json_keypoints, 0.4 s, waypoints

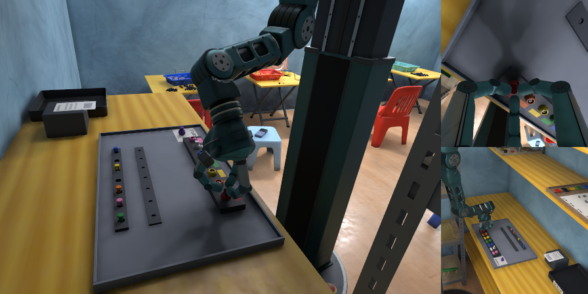R 387 144 41, 0 0 -100, 1 -100 0, 14, tips 0 -15 136, 13 8 137, -13 8 136. Base. Camera 671 536 394, -50 -74 -46, -84 54 5
{"arm": {"points": [387.4, 143.5, 160.9, 387.2, 160.5, 40.9, 387.7, 126.9, 40.9], "thumb": [0.0, -15.1, 135.9], "index": [13.1, 7.6, 136.6], "middle": [-13.0, 7.5, 136.4]}, "base": [0.0, 0.0, 0.000]}

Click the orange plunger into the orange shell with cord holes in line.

{"arm": {"points": [404.0, 131.1, 184.2, 405.5, 150.9, 64.2, 403.0, 111.6, 64.2], "thumb": [0.0, -18.0, 136.9], "index": [15.6, 9.3, 136.6], "middle": [-15.6, 9.3, 136.4]}, "base": [-0.1, 0.0, 0.000]}
